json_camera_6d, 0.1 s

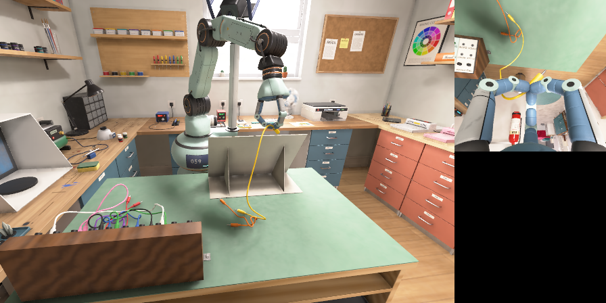R 149 -72 644, 7 99 12, 96 -4 -27, 2, tips 0 -9 133, 7 4 129, -7 6 133. Base. Camera 1339, 1 -93 -38
{"arm": {"position": [0.149, -0.072, 0.644], "rotation": [0.264, -0.131, 0.955, 0.962, -0.036, -0.271], "gripper": 0.002, "thumb": [0.000, -0.009, 0.133], "index": [0.007, 0.004, 0.129], "middle": [-0.007, 0.006, 0.133]}, "base": [0.000, 0.000, 0.000]}

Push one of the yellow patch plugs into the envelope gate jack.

{"arm": {"position": [0.155, -0.116, 0.618], "rotation": [0.580, -0.137, 0.803, 0.799, -0.097, -0.594], "gripper": 0.000, "thumb": [0.000, -0.005, 0.129], "index": [0.005, 0.003, 0.128], "middle": [-0.001, 0.001, 0.128]}, "base": [0.000, 0.000, 0.000]}
